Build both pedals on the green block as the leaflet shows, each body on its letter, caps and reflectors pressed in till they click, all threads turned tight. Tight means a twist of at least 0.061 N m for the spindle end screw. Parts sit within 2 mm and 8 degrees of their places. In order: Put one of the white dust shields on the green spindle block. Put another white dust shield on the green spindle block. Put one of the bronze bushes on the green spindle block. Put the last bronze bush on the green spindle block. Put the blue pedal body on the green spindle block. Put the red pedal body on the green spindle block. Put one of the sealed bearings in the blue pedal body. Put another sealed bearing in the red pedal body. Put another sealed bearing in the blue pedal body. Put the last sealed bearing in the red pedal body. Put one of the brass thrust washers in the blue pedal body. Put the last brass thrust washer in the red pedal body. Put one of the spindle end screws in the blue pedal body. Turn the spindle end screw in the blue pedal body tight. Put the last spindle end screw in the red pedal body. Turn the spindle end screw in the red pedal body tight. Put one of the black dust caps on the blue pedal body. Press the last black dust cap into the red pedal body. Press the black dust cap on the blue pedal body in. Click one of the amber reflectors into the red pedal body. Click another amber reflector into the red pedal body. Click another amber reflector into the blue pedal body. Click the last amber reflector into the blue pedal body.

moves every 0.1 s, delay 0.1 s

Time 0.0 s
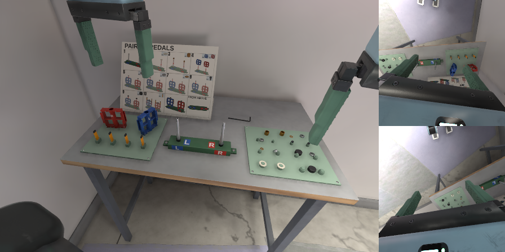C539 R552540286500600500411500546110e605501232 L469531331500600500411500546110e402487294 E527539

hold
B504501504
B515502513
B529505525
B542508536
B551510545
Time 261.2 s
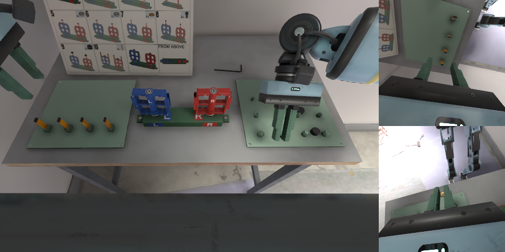C560 R552594297494571430400501509011e614544286 L419571315499600500500500400045e365529262 E500560

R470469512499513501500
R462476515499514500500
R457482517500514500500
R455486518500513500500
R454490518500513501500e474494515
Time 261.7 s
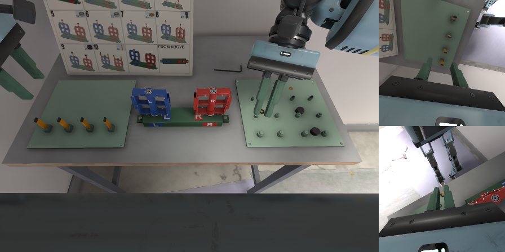C560 R534578303477571433406501533011e607539291 L419571315499600500500500400045e365529262 E500560

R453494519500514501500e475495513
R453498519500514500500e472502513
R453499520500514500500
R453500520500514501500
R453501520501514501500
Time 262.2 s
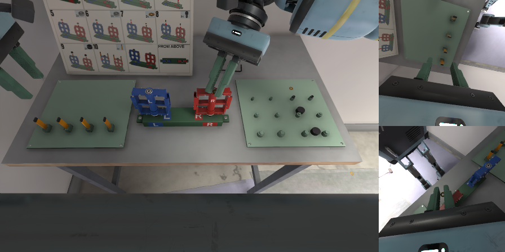C560 R509575314461570441417501556011e591538299 L419571315499600500500500400045e365529262 E500560

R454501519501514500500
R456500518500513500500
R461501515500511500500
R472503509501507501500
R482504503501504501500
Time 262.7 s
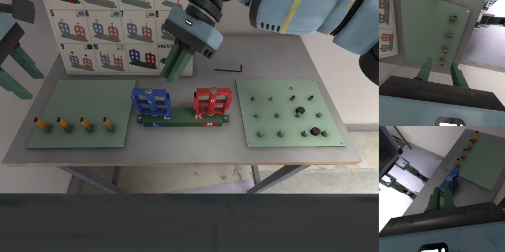C560 R485575323448570451432501574011e575538303 L419571315499600500500500400045e365529262 E500560

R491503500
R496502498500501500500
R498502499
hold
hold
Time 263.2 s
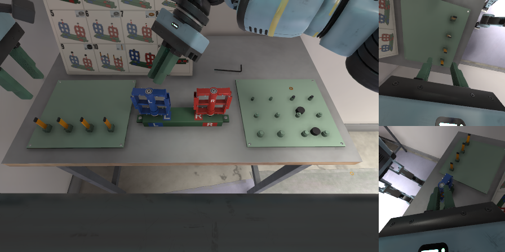C560 R479576324446570454435500576011e572539303 L419571315499600500500500400045e365529262 E500560

R500500499
hold
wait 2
R500500500
R498501499
R497501497
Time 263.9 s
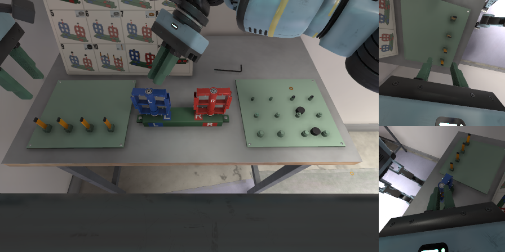C560 R479576323446570454435500576011e572539303 L419571315499600500500500400045e365529262 E500560

R496501496e499496500
R496501496
R496501496
R496502496
R496501497
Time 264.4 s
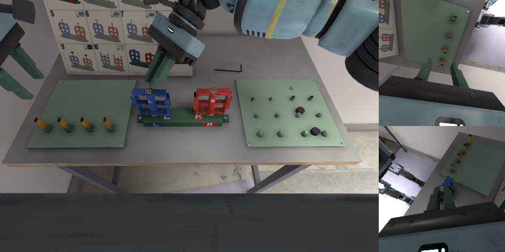C560 R477577321446570454435500576011e571539303 L419571315499600500500500400045e365529262 E500560

R496501497
R496501496
R496501496
R496501496
R496501497
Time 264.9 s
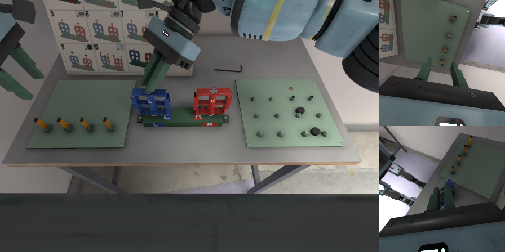C560 R475578319446570454435500576011e570539303 L419571315499600500500500400045e365529262 E500560

R497502498
R498502498
R499502499
R500503500
R500503500
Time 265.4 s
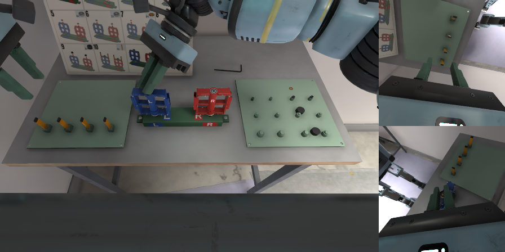C560 R474579318446570454435500576011e570539303 L419571315499600500500500400045e365529262 E500560

R500503500
R500503500
hold
R500500500
hold
